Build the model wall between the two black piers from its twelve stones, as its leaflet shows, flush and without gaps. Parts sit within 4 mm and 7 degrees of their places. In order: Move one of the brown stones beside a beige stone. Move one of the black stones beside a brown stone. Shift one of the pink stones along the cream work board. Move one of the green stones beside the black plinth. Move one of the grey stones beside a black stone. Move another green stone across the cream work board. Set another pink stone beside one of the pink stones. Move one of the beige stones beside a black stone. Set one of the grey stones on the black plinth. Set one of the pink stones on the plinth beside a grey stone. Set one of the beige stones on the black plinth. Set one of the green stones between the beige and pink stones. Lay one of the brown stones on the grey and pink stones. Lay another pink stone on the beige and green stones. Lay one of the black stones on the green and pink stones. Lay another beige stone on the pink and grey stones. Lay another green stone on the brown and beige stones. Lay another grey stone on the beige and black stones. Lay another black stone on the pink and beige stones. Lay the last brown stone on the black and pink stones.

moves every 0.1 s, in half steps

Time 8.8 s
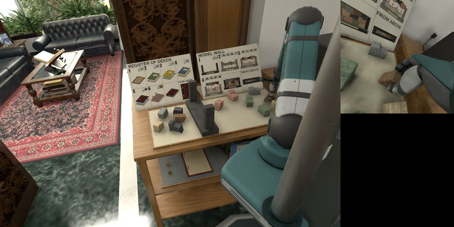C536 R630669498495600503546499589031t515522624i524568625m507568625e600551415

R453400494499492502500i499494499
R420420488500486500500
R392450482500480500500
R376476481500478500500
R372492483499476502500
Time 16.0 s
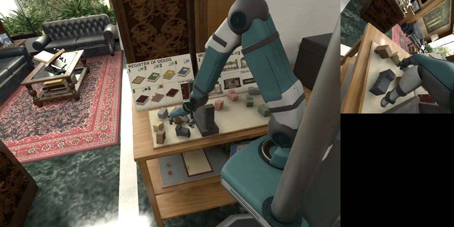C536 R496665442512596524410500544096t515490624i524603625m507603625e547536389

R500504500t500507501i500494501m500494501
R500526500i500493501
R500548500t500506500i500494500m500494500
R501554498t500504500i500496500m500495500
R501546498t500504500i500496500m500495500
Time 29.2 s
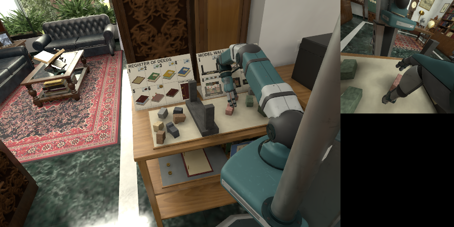C536 R577665487532594486463499407087t515495625i524598626m507598626e572584439

R614478544513484536500
R598498538512486528500
R577512530511490520500
R540518519
R511514508503498502500
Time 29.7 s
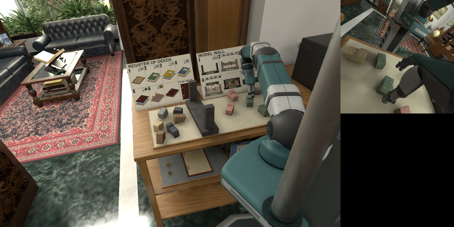C536 R600664496510599497473500404087t515496624i524598626m507598626e587590441

R496508502
hold
hold
hold
R500524500t500505500i500496500m499496500
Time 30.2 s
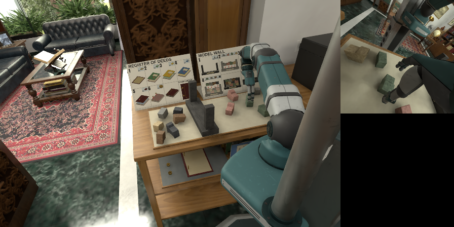C536 R599665496510599497473500404087t515496624i524598626m507598626e587591441

R500546500
R500552500t500505500m500496500
R500542500t500504500i500497500m500496500
R501524498t500504500i500497500m500495500
R500510500500500500500t500504500i500497500m500495500
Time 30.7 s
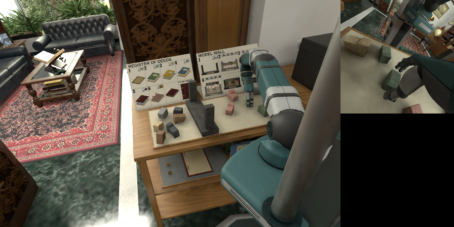C536 R599676496510599497473500404073t515503625i524592626m506591626e587597442

Rt500504500i500497500m500495500
Rt500504500i500497500m500495500
Rt500504500i500497500m500495500
Rt500504500i500497500m500495500
Rt500504500i500496500m500495500
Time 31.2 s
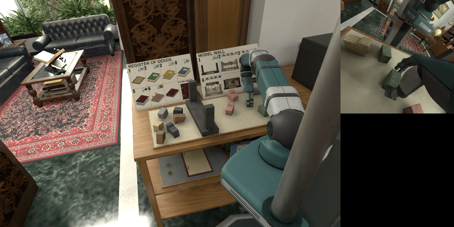C536 R599676496510599497473500404061t515509624i524587626m506583626e587597442

Rt500504500m500495500
Rt500504500i500496500m500494500
Rt500499500i500496500m500494500
Ri500496500m500500499
Ri500495500
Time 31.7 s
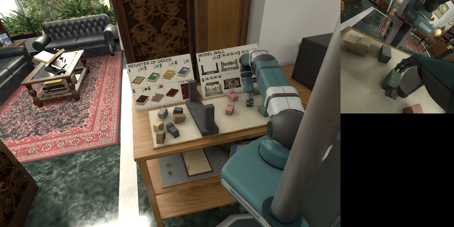C536 R599676496510599497473500404055t515509625i524581626m506578625e587597442

R500494500i500495500
R494474498502506494500i500494500
R483452496506512487500i500494500
R463444491515524476500t500502500i500499500
R445448488523538465500t500508500i499498499m500497500
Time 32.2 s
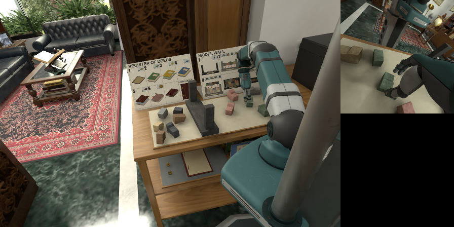C536 R596668496520598501465508407052t515509624i524574626m506579625e584585440

R432458486529552459500t500514499i499495499m500494499
R429464486533562460500t501516498i499492499m500492499
R433470487537570465500t500504500i500496500m500496501
R437474489540576472500t500502500i501497500m500497501
R441478490541582477500t499501501i501497501m500497501
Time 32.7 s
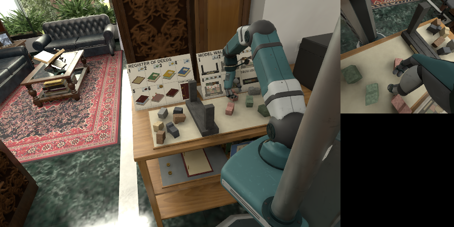C536 R577658492556583507428552454032t515523624i524567625m506571625e572561428

R444480492539584486500m500495500
R446482493539584493500t500503500i500496500m500495500
R447484495539584501500t500504500i500494500m500495500
R446488493539584508500t500504500i500494500m500495500
R447490492537586514500t500504500i500494500m500495500
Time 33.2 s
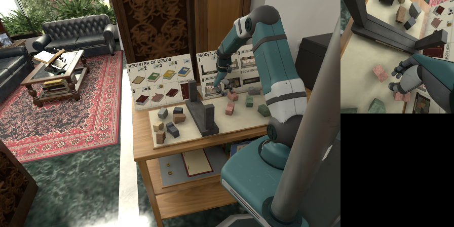C536 R563654490555583490424555533019t515528624i524560626m506563625e568548416

R445494491535584523500t500504500i500494500m500495500
R445502491534582529500t500504500i500494500m500495500
R450518491532580535500t500504500i500494500m500495500
R458534490531578539500t500504500i500495499m500495500
R470548491527574541500t500505500m500495500
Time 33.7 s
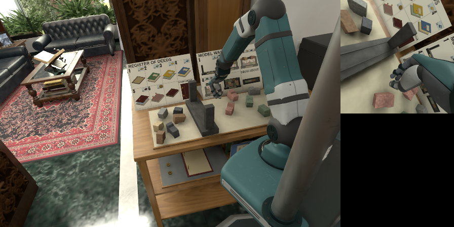C536 R550659488519597488460519590004t515534624i524551625m506556626e566541407

R481558492524566542500t500505500m500495500
R492564494519556538500t500505500m500496500
R499564494516546533500t500505500
R502554497509528521500t500505500
R503542500506512509500t500501499i499500500m500499499
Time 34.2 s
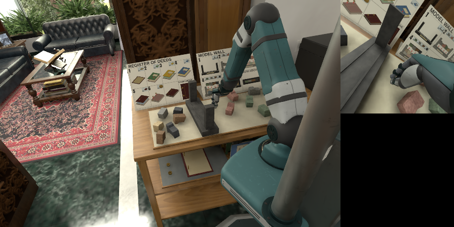C536 R547673487490599498495501600000t516540625i524551625m506551626e566546413

R502524501t500507498i499497499m500496498
R501512498t501512496i498494498m500494497
Rt501511496
R500500500t500502499i499498500m500499500
hold
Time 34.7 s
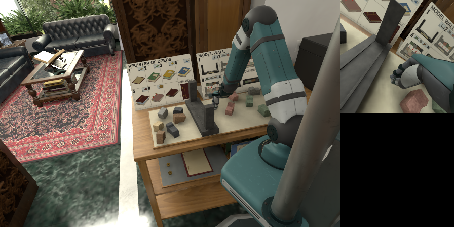C536 R547676487489599500496500600000t515541624i524550626m507550625e565548415

hold
Rt500502499i500499499m499499499
R500498500t500492502i502510502m501511502
R500494500t499471502i503531503m501530503
R500488500500498497500t500459500i500543500m500539501
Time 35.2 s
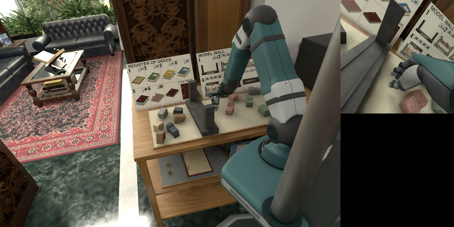C536 R547675487489599500496500600031t515524626i526570629m508570628e565547415

R501472506495484487500t500465499i499530499m499535498
R504456512487466474500i498519497
R511458523481454464500
R523468533478446462500t500498499
R530480541475438460500
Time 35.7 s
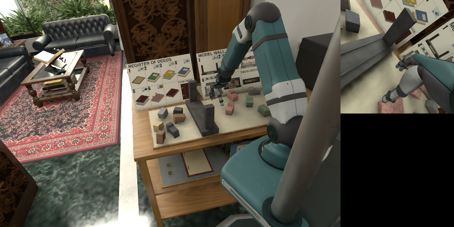C536 R551667492518598487463519591085t515497625i524597626m506597625e566545413

R531488542473430461500
R532494538471424465500
R534496534468422470500
R537498531469420475500
R539498525467420481500
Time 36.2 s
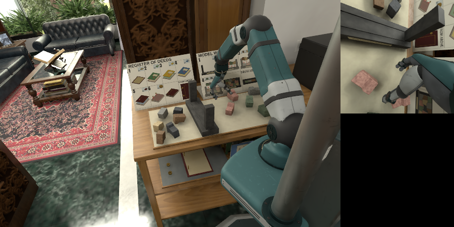C536 R560665500551585487428551547086t515496624i524597626m506597625e567556424

R542498520466420486500
R546496515464420492500
R551496507464420499500
R553494501462420505500
R555492495462420512500
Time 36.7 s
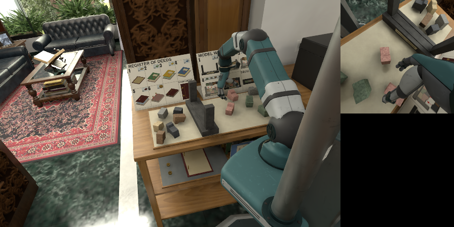C536 R575663504558581505425556465086t515496624i524597626m506597625e570569433

R559492490463422518500
R562492482463424525500
R562492478461428531500
R563494476463436535500
R563498476468446538500
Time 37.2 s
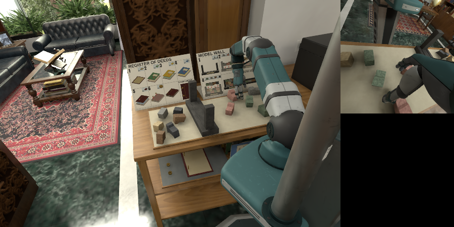C536 R591662499530595505456519412086t515496624i524597626m506597625e579580438

R561508477474456536500
R551518480480466532500
R530520489488482521500
R510516497
hold
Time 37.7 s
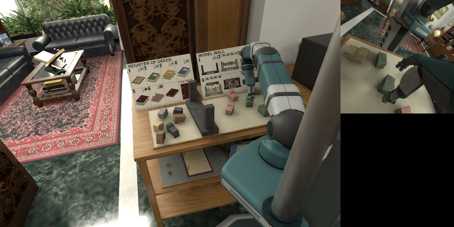C536 R599665496510599497473500404086t515496624i524597626m506597625e587589440

R496502499500500500500
hold
hold
R500526500t500506500i500496500m500495500
R500552500
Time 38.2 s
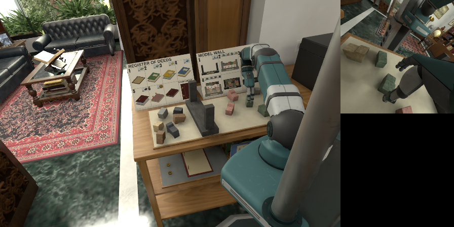C536 R599669495510599497473500404080t515500624i524595626m506594625e586591441

R500560500t500506500i500496500m500495500
R500548500t500505500i500496500m500495500
R500528500t500505500i500496500m500495500
R500510500t500505500i500496500m500495500
Rt500505500i500496500m500495500
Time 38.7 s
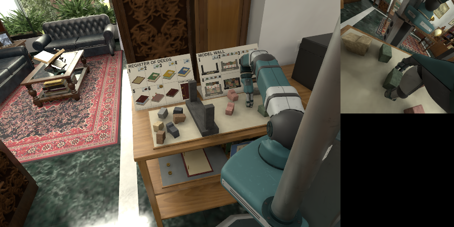C536 R599677496510599497473500404065t515507624i524588626m506587625e587597442

Rt500505500i500496500m500495500
Rt500505500i500496500m500495500
Rt500504500i500495500m500495500
Rt500504500i500495500m500495500
Rt500499500i500495500m500495500
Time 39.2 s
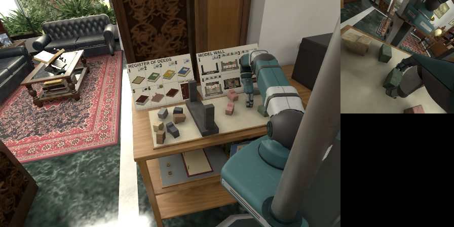C536 R599677496510599497473500404053t515513624i524582626m506580625e587597442

Ri500495500m500495500
Ri500495500m501500500
Ri500495500m500501500
Ri500495500
Rt500502500i500499500m500499500
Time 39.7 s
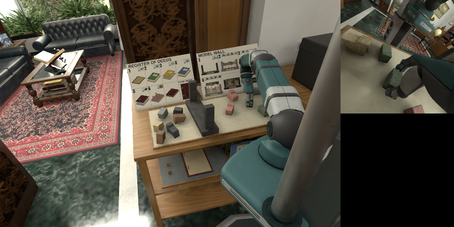C536 R599677496510599497473500404051t515510624i524575626m506579626e587597442

Rt500508500i500498499m500496499
Rt501514499i499495499m500493499
Rt501516498i499493498m500493498
Ri499493499
Rt501515498i499491499m500492498
hold
R498494499
R492472497502506494500
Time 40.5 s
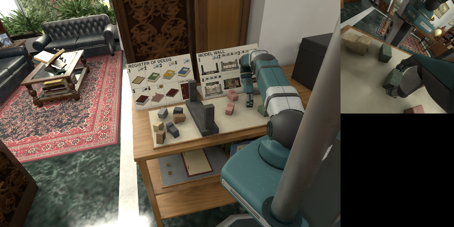C536 R599677496510599497473500404047t515513624i524575625m507576625e587596442

R482450497506512487500
R463442493516524474500
R445448488523538465500
R434454485529552459500
R432462486533562460500
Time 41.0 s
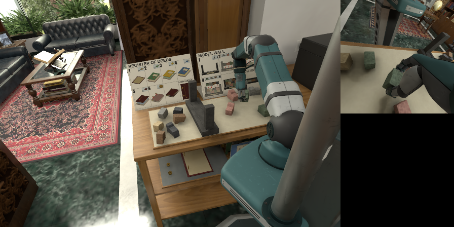C536 R589665494535594506451524416047t515513624i523575625m507576625e579574435

R433470487537570465500
R437474489540576472500
R440476492541580477500
R443478494539584486500
R446480493539584493500
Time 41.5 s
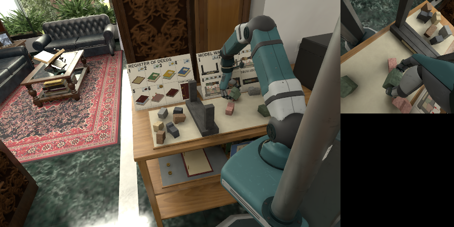C536 R572658491560580502422559477047t515513624i523575625m507576625e570556424

R447484495539584501500
R447486495539584508500
R447488495537586514500
R444494492535584523500
R445502491534582529500
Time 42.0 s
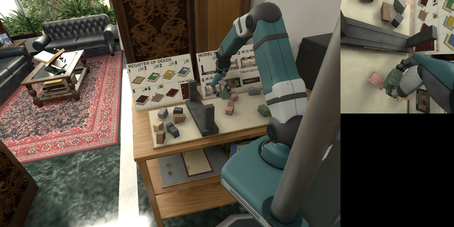C536 R558656489548587487431547555047t515513624i523575625m507576625e567545412

R451516490532582535500
R460532491531578539500
R471548492527572541500
R483556493524566542500
R495562494519558538500
